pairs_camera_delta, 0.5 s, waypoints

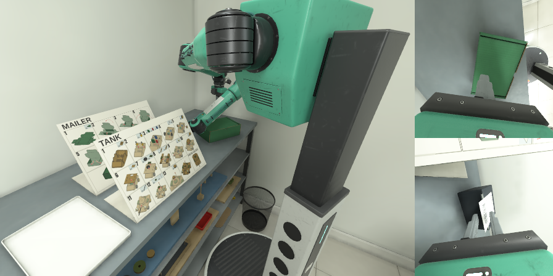R -225 -56 1142, -84 5 54, -24 -93 -29, 26. L 69 -211 1234, -3 90 44, 54 39 -75, 0. Base. Camera 547, 3 -89 -45

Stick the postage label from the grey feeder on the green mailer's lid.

R: position x=+0 y=+0 z=+0 grip=-26 | L: position x=+1 y=+0 z=+0 grip=+1
